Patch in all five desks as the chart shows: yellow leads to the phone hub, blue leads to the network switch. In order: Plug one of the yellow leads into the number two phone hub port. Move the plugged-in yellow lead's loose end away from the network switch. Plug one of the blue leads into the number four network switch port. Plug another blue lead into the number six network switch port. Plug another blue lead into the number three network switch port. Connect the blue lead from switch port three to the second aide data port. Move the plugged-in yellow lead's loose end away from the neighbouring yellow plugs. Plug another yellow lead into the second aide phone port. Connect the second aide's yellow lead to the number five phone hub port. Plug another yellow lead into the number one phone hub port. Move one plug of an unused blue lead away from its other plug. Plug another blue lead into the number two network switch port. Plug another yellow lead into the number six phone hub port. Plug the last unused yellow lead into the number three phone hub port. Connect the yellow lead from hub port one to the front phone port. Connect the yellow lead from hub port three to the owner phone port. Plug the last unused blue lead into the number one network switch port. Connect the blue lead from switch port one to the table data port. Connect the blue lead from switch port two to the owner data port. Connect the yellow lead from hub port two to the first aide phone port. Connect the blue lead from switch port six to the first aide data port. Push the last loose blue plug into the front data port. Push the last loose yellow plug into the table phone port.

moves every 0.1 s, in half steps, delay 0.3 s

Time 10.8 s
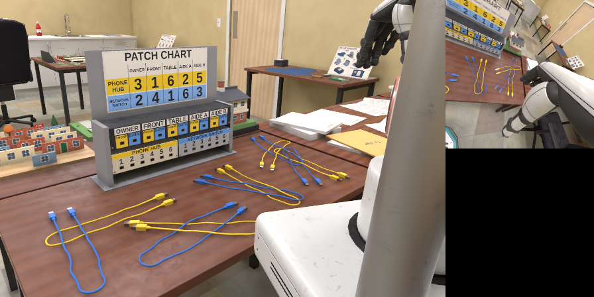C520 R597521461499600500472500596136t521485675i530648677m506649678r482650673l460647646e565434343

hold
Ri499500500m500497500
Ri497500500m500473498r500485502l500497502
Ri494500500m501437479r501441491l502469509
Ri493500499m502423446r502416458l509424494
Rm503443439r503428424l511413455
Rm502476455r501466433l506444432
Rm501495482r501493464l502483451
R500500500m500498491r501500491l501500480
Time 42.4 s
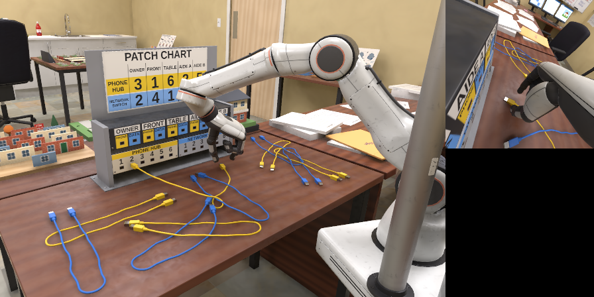C520 R506612532494598519594499535023t522536677i522598678m509562606r486557594l470555585e568518459

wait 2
R502500500t500505500i500497500
R501504502500504500500
R501508504500506500500i500497500
R501510504500506500500t500501500i499500500
R501510504500506500500i499500500m500500499r500500499l500500499
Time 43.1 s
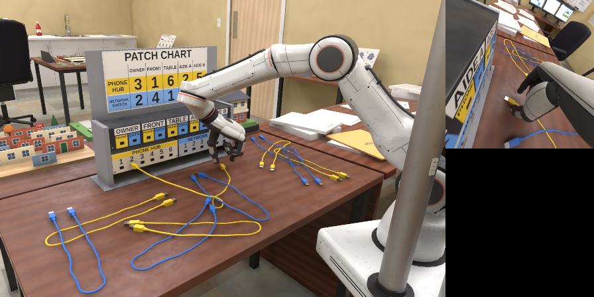C520 R505613532494598519594500534018t522539677i522596678m509562606r486557594l470555585e567518459

R500508502i499497500m500501500r499500500l500500499
R500508498t500501500i500499500m500500499r500500499
R502508499m500500499r500500499l500500499
R502508499i500499500m500500501r501500500l500500501
R502506499t500499500m500500501r500500501
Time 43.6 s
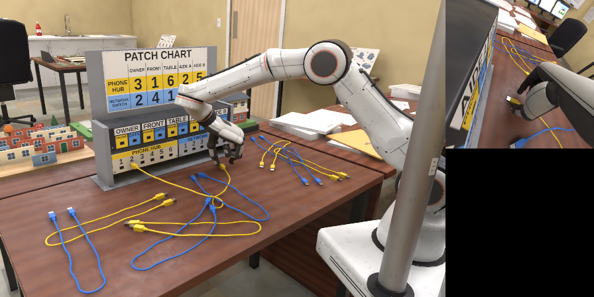C520 R505616533495598519595499531016t522541677i522594678m509562605r486557593l470555584e565521461

R502506499
R502506500
R502508500
R502508499
R502498499
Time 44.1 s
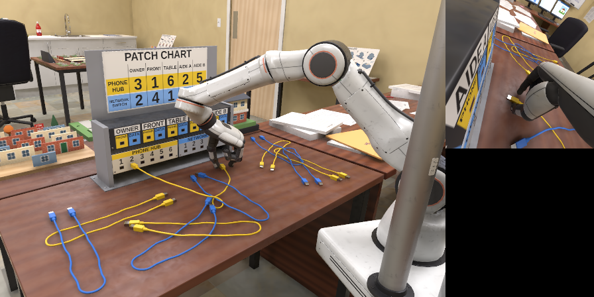C520 R505618533495598519595499531016t522540677i522594678m509562605r486557594l469555585e564522461

hold
Rt499500500
hold
hold
Rt499500500
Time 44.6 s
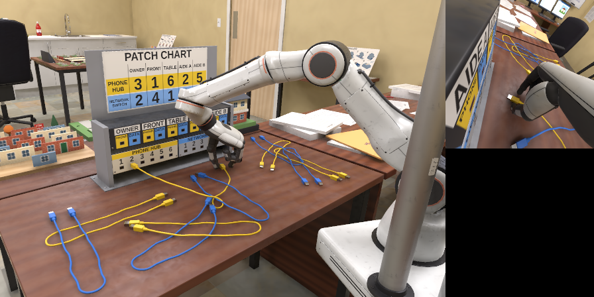C520 R505619533494598519595499531016t522540677i522594678m509562605r486557594l469555585e564522461

Rt499504500i500496500
R500502498t499505500i500495500
R500504498t500505500i500495500
Rt500505500i500495500
R504504499t500505500i501495500
Rt500506500i501495500
Rt500507499i501495500
R504508499500504500500t499507499i500495500
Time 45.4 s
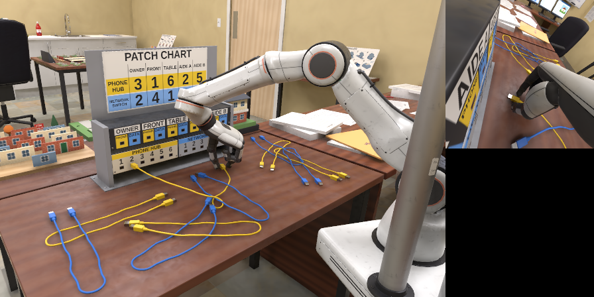C520 R504618533494598519595500531008t522545677i522586678m509562605r486557594l469555585e564522461

R504510499500506500500t499507499i500495500
Ri500499500
R506514500t500505498i500496498m500500499r500500499l501500499
Rt501510497i502491497m500500496r500500496l501501497
Rt501515495i502486495m500499495l501501496
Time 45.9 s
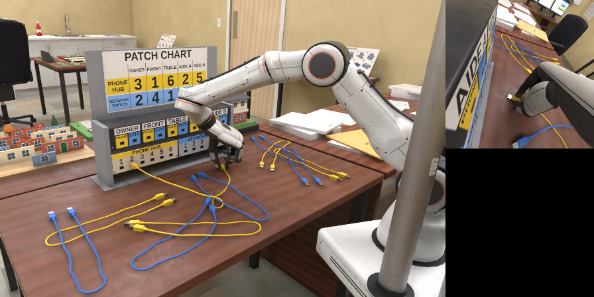C520 R504619533493598519596501528002t521548677i523582679m509562605r486557594l469555585e564522461

Rm500500495r500500496l501501496
Rm500500495r500500496l501501496
R506510500t502521493i503483493m500500495r500500496
R506500500t503533487i505471487m500500496r500501496l500501497
R506488501t504540483i507465483m500500496r500501496l500501497
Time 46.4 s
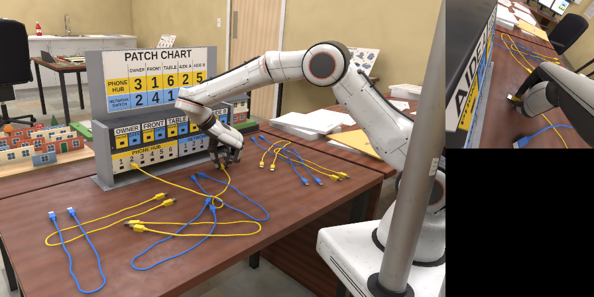C520 R504619533493598519596501528001t522549677i523579678m509562599r486557589l470557580e564522461

R504474501t504538484m500500496r500501496l500501497
R502468499t505530489i502471487m500500496r499501496l500501497
R500480498t506523492i503478491m500500496r499501496l500501497
R500492500t505517495i502484494m500501496r500501496l500501497
Rr500502497l500501497
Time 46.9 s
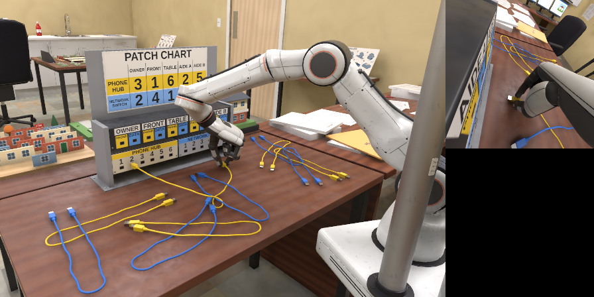C520 R505614533494598519596500528000t520551676i524579678m509562592r486558582l469558575e565521461

Rm500502498
hold
R508492492
R516482483
R522476477500492500500
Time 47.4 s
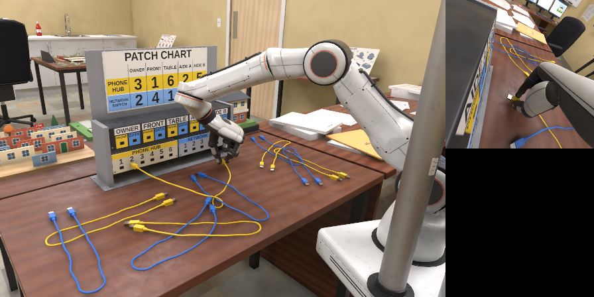C520 R505614533494598519596500528001t521550676i523579678m509564589r486560579l469560571e565521461

R525480473500478500500t504521493i503482493r499501500l500500501
R525486473500466500500t504524492i504479492
R527486474500456500500t505528490i505475490
R527484474500452500500t504532488i505471488
R525484473500454500500t505535486i505467485
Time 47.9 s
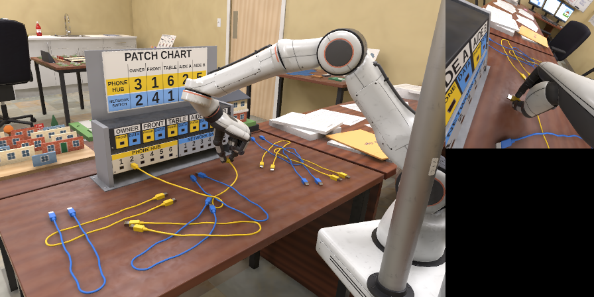C520 R511610527490598518588500547001t522550676i523580678m509564588r485561579l468560572e574511455

R522486477500454498500t505537484i503463481
R522488479500452498500t508537484
R521490481500452500500
R523488481500454502500
R521488483500454500500
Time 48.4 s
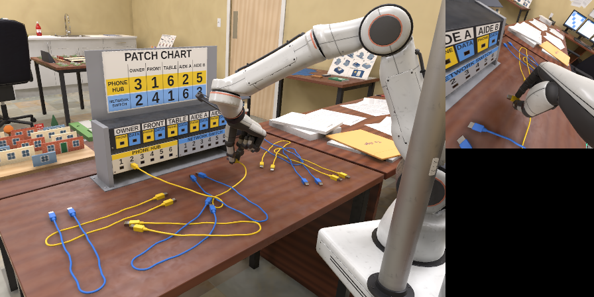C520 R516607521485598513562499579000t520551676i524580678m509564588r485561579l468560572e593500445

R520488484500452500500
R518490484500452500500
R518490484500452502500
R518488486500454502500
R520488486500454502500
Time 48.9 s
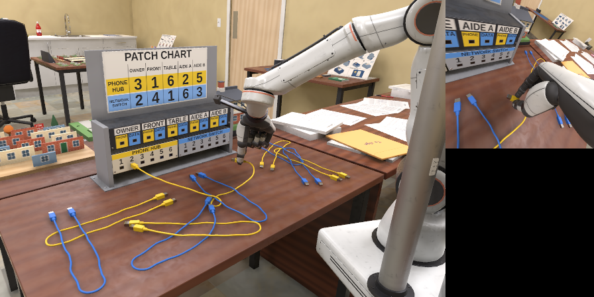C520 R521605515481598504516499599000t521551676i524579678m509564588r485561579l468560572e611495437

R518490486500454500500
R516492487500456500500
R515492491500460502500
R512492493500466502500
R512492493500470500500
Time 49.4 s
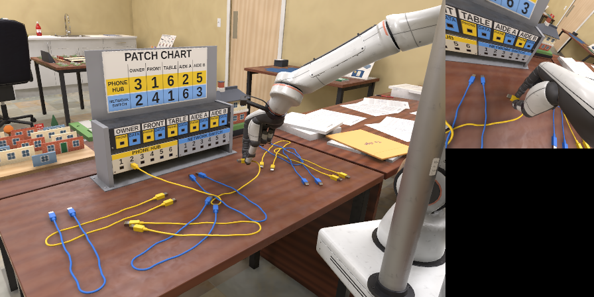C520 R525603511482598496476500597000t522551676i524579678m509564588r485561579l468560572e624495430

R512492495500470500500
R512494495498472500500
R510496494498474500500
R510496492500472500500
R510496492500470500500
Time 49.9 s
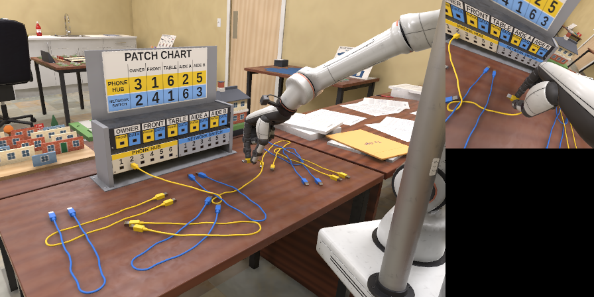C520 R528601508484598490448500585000t523551676i524579678m509564588r485561579l468560572e627495426

R510496492498468500500
R513496491498466500500
R513496489498462501500
R514496487498458501500
R514496487498454500500
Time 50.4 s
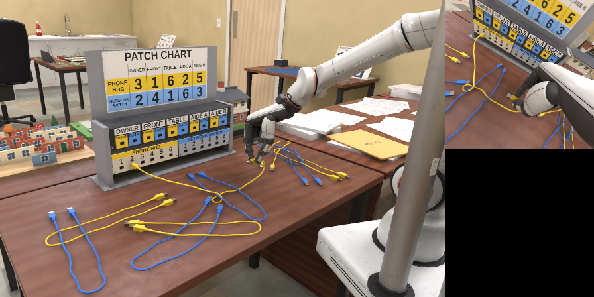C520 R530601506488598486425500566000t523551676i524579678m509564588r485561579l468560572e626495425

R514496485498452500500
R514498485498450500500
R515498483498450500500
R515500483498450500500
R516500483496452499500
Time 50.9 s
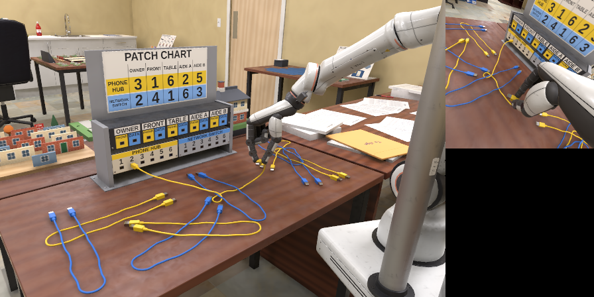C520 R534599501495598482403500524000t524551677i524579678m509564588r485561579l468560572e622495431

R516500483497452497500
R517502482499450498500
R517504482497450497500
R517504482497452497500
R517506482497452497500i506465482
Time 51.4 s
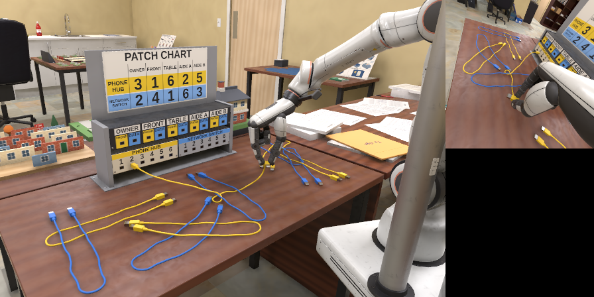C520 R538599497503598482401500483000t524551677i524579678m509564588r485561579l468560572e616495439

R517506480499450498500
R517508480499450498500
R519510480497452497500
R519514480497452497500
R520516478499450496500
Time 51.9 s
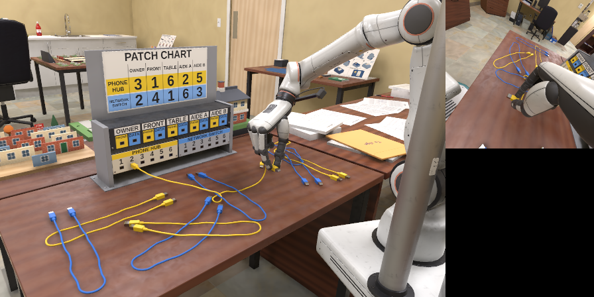C520 R542601492511598485419500441000t525550677i523579678m509564588r485561579l468560572e611497447

R520516478499450496500
R522518479499450498500
R524522479499452498500
R524524477499452496500t502538483i507465483
R524526477499458496500
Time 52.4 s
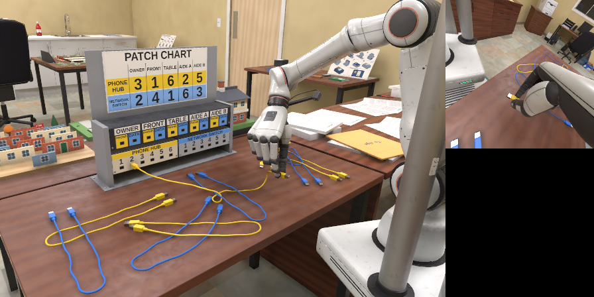C520 R547605487516598492454500411000t525550677i523579677m509564588r485561579l468560572e605498452

R521528481499470496500
R516530485499482498500
R508530492t500536484i507466483
R504518499t499533487i506469486
Rt498526490i504476490m500500499r500501499l501500499
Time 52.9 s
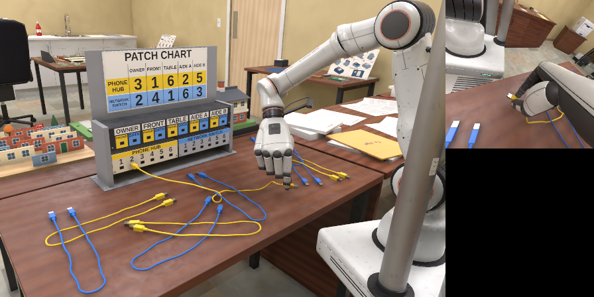C520 R552614482519598497486500401000t526551676i523579678m509564588r485561579l468560572e601500453

Rt497519494i503483494r500502498
Rt497517494i503484494r500501499
hold
hold
R502500500
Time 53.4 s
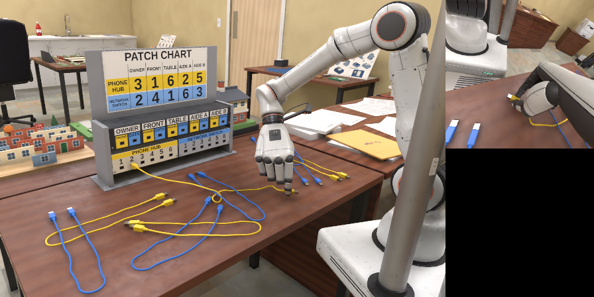C520 R553615482520598497486500401001t523550677i523580678m509564588r486562578l468560571e600500454

Rt502517495m500500501r500500501l501500501
R502500500
hold
hold
hold
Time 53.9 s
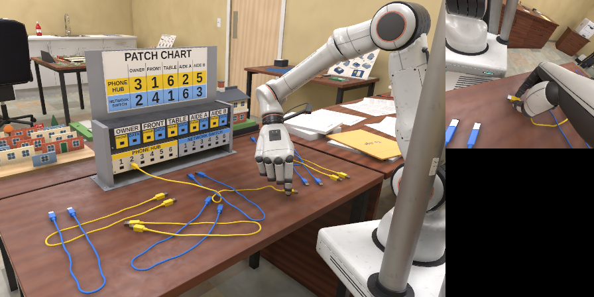C520 R553615482520598497486500401001t521550677i523580678m509564588r486561579l469560572e600500454

R502502499
R502506499
R502508500
R502508500
R502508499
R502506499
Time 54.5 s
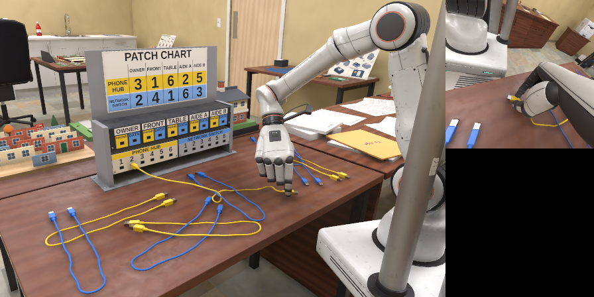C520 R553617482520598497486500401001t522550677i523580678m509564588r486561579l469560572e599500455

R502506500
R502508500
R500508498
R502498499t502520493i503482493
Rt501522492i503480492
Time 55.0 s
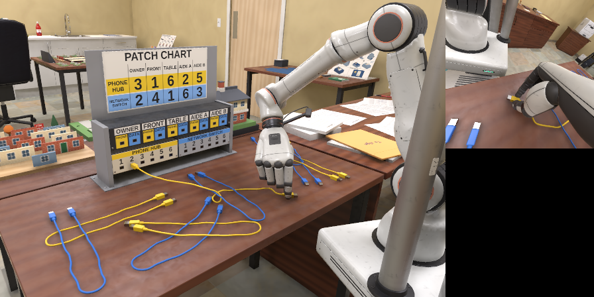C520 R553619482520598497485500401001t522550677i523580678m509564588r486561579l469560572e599501456

hold
hold
hold
hold
Rt501519493i503482493
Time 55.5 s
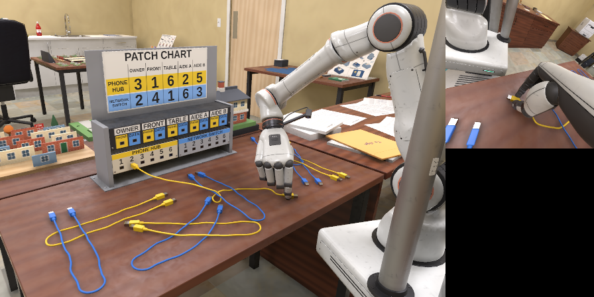C520 R553619482520598497486500401000t522550676i523580678m509564588r486561579l469560572e599501455

Rt501512497i502489497
Rt500503499i500497499
Rt500499500i500501500
Rt500499500
Rt500498500i500502500
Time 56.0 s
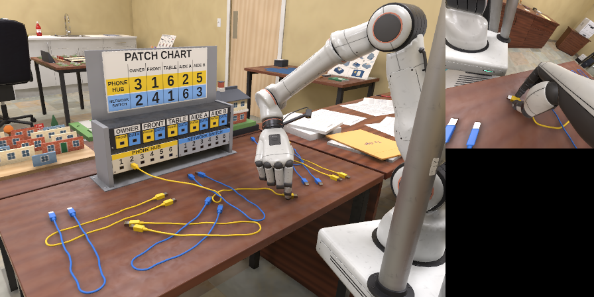C520 R553619482520598497486500401002t522550677i523581678m510564588r486561579l469560572e599501455

Rt500498500i500502500
Rt500494500i499508500m500500503r500499502l500499502
Rt500488500i499513500m500498509r500500505l501496504
Ri499513500m500499506r500499507l501497508
Rt499491500i499508500m499498509r500495507l501498505
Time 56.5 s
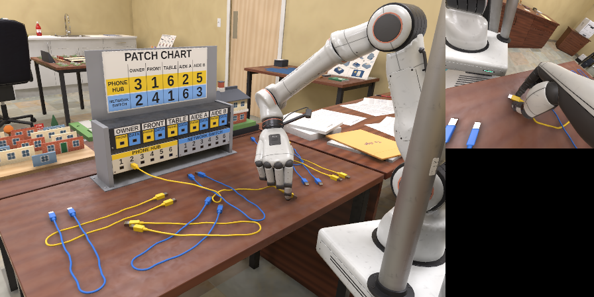C520 R553619482520598497486500401010t522544677i522586678m510564590r486561580l469559573e599501455

Rt499495500m499502505r500497508
Rt500498500m499502505r500498505l500500502
Rm500500503r500500503l500500502
Rt500501500m500500503r500500503l500500502
R500498500l501500502
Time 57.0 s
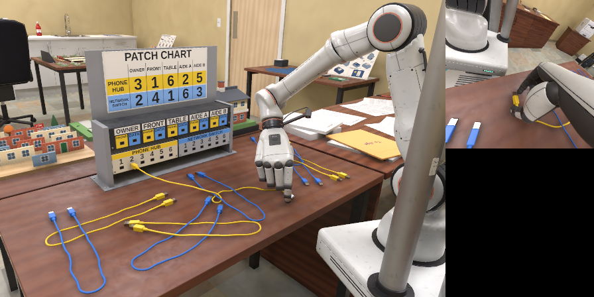C520 R553619482520598497486500401026t521533677i521597678m509564601r486557591l469556580e599501455

R500492500t500502500m500500502l501500502
R500486500m500499502l501500502
R498484500t500502500l500500502
R498484500m500499502l500499502
R500482500
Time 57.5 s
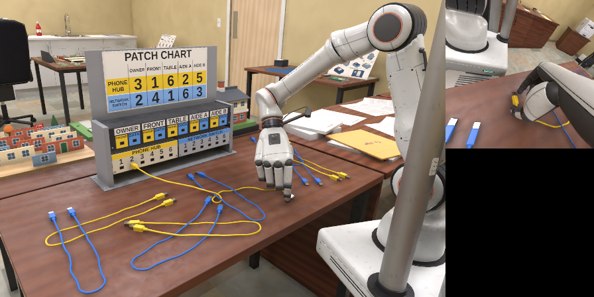C520 R552617482520598497486500401024t521535677i521597678m509563604r486557594l470556583e599500455

R500482500
R498484500l501500500
R498488500
R500492500
hold
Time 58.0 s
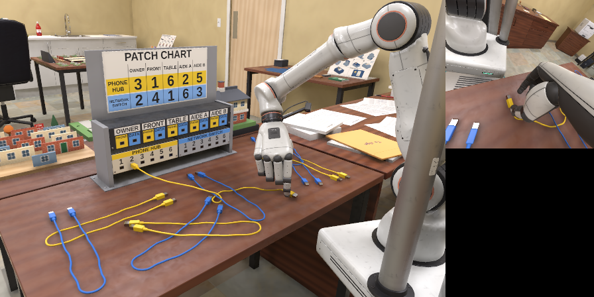C520 R552613482519598497486500401022t522536677i521597678m509561605r486557594l469555585e600500454

hold
R502482500
R504464501500502500500
R510456511500514500500
R516458520500526500500
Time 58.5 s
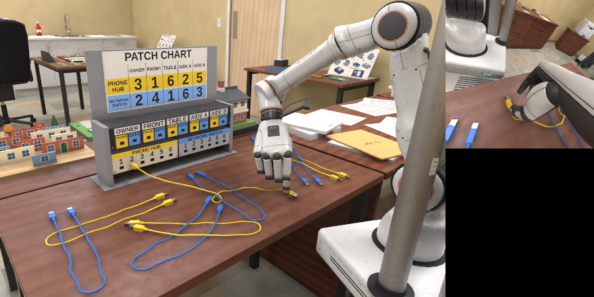C520 R551611482520598497486500401022t522536677i521597678m509561605r486557594l470556585e601500453

R523470531500536500500
R530480538500544498500
R532488539500546498500
R530492536500546500500
R529496534502546500500
